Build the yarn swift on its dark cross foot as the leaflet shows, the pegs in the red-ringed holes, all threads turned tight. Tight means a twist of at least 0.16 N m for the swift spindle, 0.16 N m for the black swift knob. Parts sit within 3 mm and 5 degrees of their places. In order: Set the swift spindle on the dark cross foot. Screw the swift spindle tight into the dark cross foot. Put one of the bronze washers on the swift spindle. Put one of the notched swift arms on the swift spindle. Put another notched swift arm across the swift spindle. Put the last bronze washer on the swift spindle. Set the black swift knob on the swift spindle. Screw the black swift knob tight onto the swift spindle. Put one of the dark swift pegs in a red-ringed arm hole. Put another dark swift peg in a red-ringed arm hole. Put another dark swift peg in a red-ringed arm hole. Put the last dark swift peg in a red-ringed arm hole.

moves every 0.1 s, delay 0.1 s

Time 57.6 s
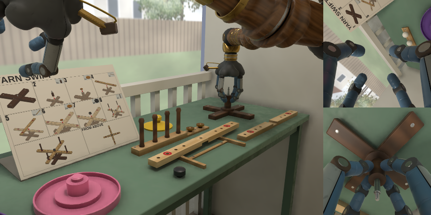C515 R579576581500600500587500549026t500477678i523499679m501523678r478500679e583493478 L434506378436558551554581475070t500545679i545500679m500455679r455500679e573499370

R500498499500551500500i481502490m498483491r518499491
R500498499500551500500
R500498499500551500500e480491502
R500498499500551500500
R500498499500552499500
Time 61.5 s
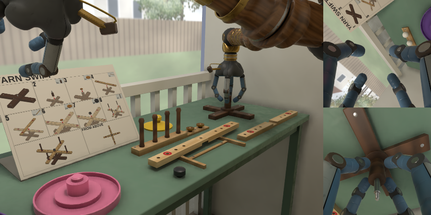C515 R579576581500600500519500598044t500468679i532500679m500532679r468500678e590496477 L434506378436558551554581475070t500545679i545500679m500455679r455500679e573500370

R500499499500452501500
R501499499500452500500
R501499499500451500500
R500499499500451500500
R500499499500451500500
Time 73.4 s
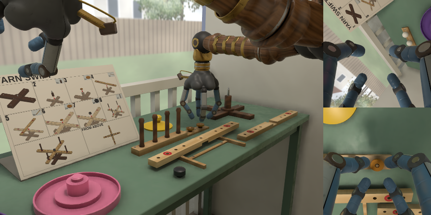C515 R539583524500600500600500502045t500467679i533500679m500532678r467500679e600504441 L434506378436558551554581475070t500545679i545500679m500455679r455500679e573500370

R501515499
R500507499
hold
hold
hold
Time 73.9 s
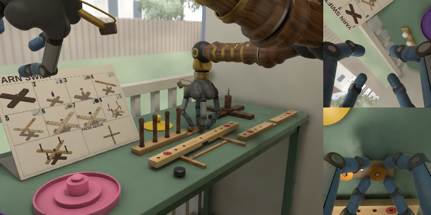C515 R539589524500600500600500502045t500467679i533500679m500532678r467500679e600504441 L434506378436558551554581475070t500545679i545500679m500455679r455500679e573500370

Rt500505500i495500500m500496500r505500500
hold
Rt500505500i495500500m500496500r505500500
Rt500505500i495500500m500496500r505500500
Rt500505500i495500500m500496500r505500500
Rt500505500i495500500m500496500r506500500
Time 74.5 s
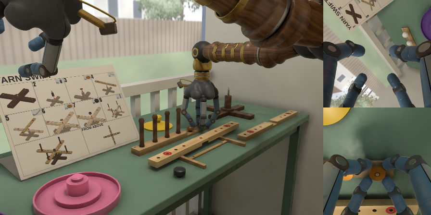C515 R539589524500600500600500502033t500474679i527500679m500527679r474500679e600504441 L434506378436558551554581475070t500545679i545500679m500455679r455500679e573500370

Rt500505500i495500500m500495500r506500500
Rt500502499i498500499m500498499r503500499
Rt500504497i493500496m500494497r507500496
Rt500507495i489500493m500490494r511500493
R502494499t500508496i488500494m500488494r512500493
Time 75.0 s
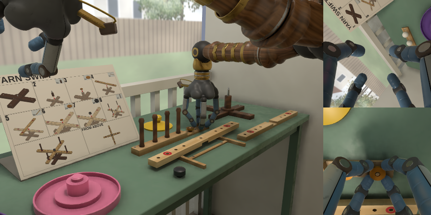C515 R539589524500600500600500502028t500477679i524500679m500525679r477500679e600504441 L434507378436558551554581475070t500545679i545500679m500455679r455500679e573500370

R502483499
R505474505
R512469515
R520469526e478495501
R525474534e460491499
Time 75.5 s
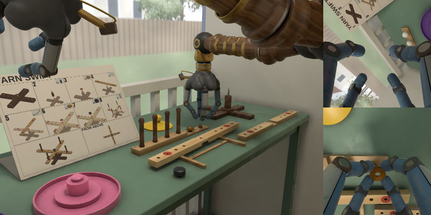C515 R542577529499600500600501502027t500478679i524500678m500525678r477500678e598503441 L434506378436558551554581475070t500545679i545500679m500455679r455500679e573499370

R527478537e449487502
R528480538e446483509
R528479538e456483518
R528479538e472487527
R529479539
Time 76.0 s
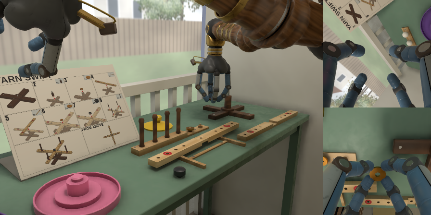C515 R557565549499600499600501502027t500478678i524500678m500525678r477500678e575496449 L433507378436558551554581475070t500545679i545500679m500455679r455500679e573499370

R529479539
R529479538
R528479538
R527481537
R526484535
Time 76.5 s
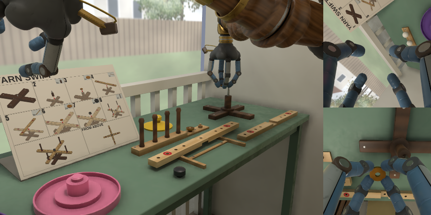C515 R573554571499600499600501502027t500478678i524500678m500525678r477500678e569489469 L434506378436558551554581475070t500545679i545500679m500455679r455500679e573499370

R520493527r511501495
R511507515
R504512505
R500506500501500499500
hold
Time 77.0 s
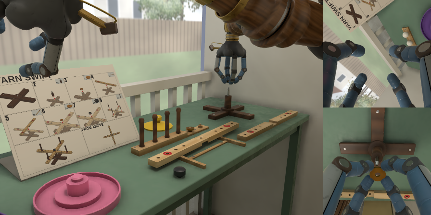C515 R580555581500600499600500502027t500478678i523500678m500525678r477500679e570487478 L434506378436558551554581475070t500545679i545500679m500455679r455500679e573499370

hold
R501499498501500500500
hold
hold
R498506499
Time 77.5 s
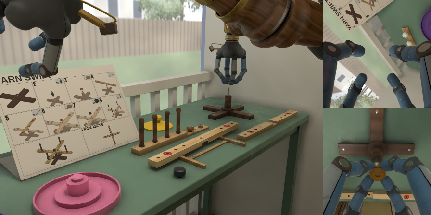C515 R580555581500600500600500502027t500478678i523500678m500525678r477500679e570487477 L434506378436558551554581475070t500545679i545500679m500455679r455500679e573499370

R497512499
R498515499
R500515499
R501513499
R501509499
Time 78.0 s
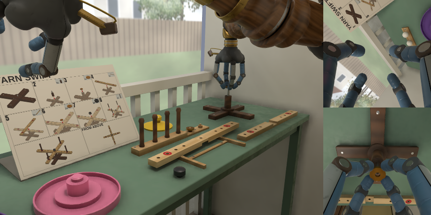C515 R579563581500600500600500502027t500478678i523500678m500525678r477500679e571488477 L434506378436558551554581475070t500545679i545500679m500455679r455500679e573499370

R500504498
hold
hold
R501499499
R501500499
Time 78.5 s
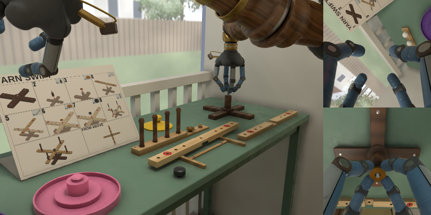C515 R579565581500600500600500502027t500478679i523500678m500525678r477500679e571488477 L434506378436558551554581475070t500545679i545500679m500455679r455500679e573499370

R500505499
R500511499m501488494r511502494
R501512499
R501511499
R500506499
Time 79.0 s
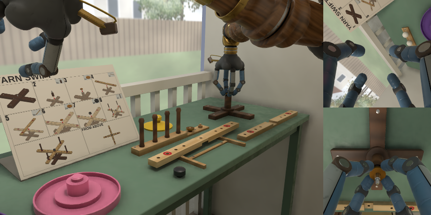C515 R579570581500600500600500502027t500478679i523500678m500524678r477500678e573488477 L434506378436558551554581475070t500545679i545500679m500455679r455500679e573499370

hold
hold
hold
Ri489502494r510501495
hold
hold
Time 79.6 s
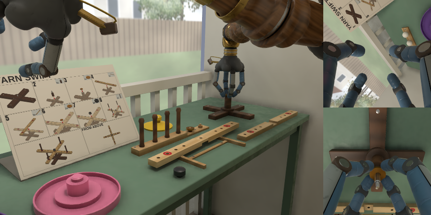C515 R579571581500600500600500502027t500478679i523500678m501524678r477501678e573489477 L434506378436558551554581475070t500545679i545500679m500455679r455500679e573499370

R500498499
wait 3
Rt500504499i494500498m500494498r505500498
Rt500499500i499500500m500499500r501500500
Ri501500500m500501500r499500500
Rt500498499i501500499m500501499r499500499
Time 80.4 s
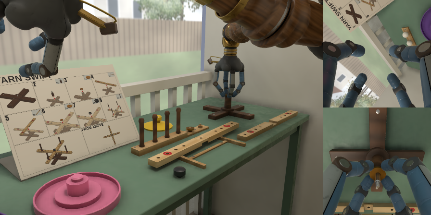C515 R579571581500600500600500502029t500477679i524500679m500525679r476500679e573489477 L434506378436558551554581475070t500545679i545500679m500455679r455500679e573499370

Rt500498499i502500499m500502499r498500499
Rt500497500i503500500m500503500r497500500
Rt500493500i506500500m500507500r494500500
Rm500505500
Rt500496500m500502500
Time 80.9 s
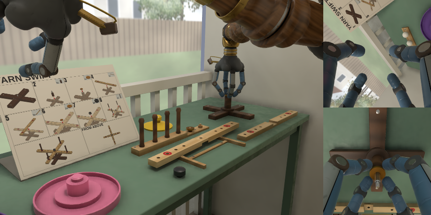C515 R579570581500600500600500502040t500471678i529500678m500531678r471500678e573489477 L434506378436558551554581475070t500545679i545500679m500455679r455500679e573499370

Ri502500501m500500501
hold
hold
R500488499t500494501i506500500m500506500r493500501
R500475498t500488501i511500500m500512500r487500501
R502462496t500487500i513500500m500514500r486500500e490496498
